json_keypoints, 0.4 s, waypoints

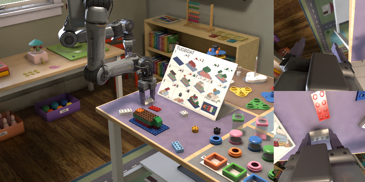R 279 -43 22, 0 0 -100, -85 -53 0, 63. L 233 316 139, 0 0 -100, 0 -100 0, 94. Base. Camera -49 -1819 952, 14 89 -44, 99 -17 -3
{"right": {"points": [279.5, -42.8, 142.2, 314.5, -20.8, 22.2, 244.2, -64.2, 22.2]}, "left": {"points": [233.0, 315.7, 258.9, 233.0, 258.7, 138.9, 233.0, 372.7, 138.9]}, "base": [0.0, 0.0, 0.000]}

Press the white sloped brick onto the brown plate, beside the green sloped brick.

{"right": {"points": [275.9, -87.3, 181.2, 307.0, -68.0, 61.3, 244.9, -106.4, 61.2]}, "left": {"points": [233.1, 315.1, 258.4, 233.1, 258.1, 138.4, 233.1, 372.1, 138.4]}, "base": [-0.2, 0.1, 0.001]}
